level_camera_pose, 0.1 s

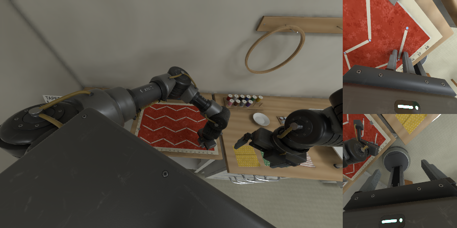R 292 412 105, 0 100 0, 85 0 -53, 110. L 191 692 239, 0 100 0, 38 0 -92, 16. Base. Head 32 56. Camera 1520, 0 83 56, 100 0 0
R573603276500600500585500447110 L548673310500600500538500408016 B500500500 E500500

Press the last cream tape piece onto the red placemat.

L547671311498600500538501408016
